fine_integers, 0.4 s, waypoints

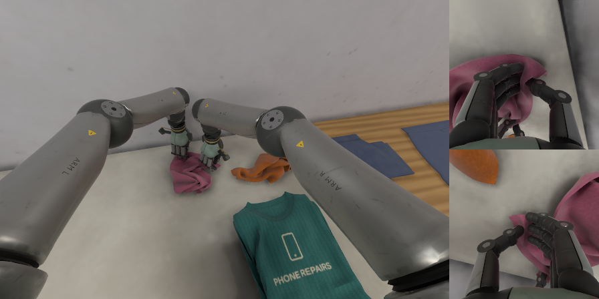R 628 49 21, -1 1 -100, -70 71 1, 4, tips 0 -9 141, 23 11 145, 0 13 145, -23 12 144. L 693 186 19, -1 0 -100, 95 -32 -1, 6, tips 0 10 142, 23 -11 143, 0 -14 145, -23 -13 145. Base. Head 0 48. Camera 133 1 665, 67 0 -74, 0 -100 0
62830,4889,2125,-11911,29069,247,439,0,-881,14132,2303,1127,14459,0,1327,14479,-2303,1177,14367,69289,18586,1908,-25442,-18323,46,618,0,981,14153,2303,-1082,14341,0,-1407,14489,-2303,-1323,14466,0,0,0,-16,8371

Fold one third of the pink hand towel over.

62614,4950,1718,-11922,29117,159,0,0,205,13694,2303,516,14311,0,522,14331,-2303,613,14308,68974,18652,1637,-25451,-18337,110,0,0,152,13894,2303,-800,14400,0,-806,14432,-2303,-819,14419,2,-1,2,-16,8375
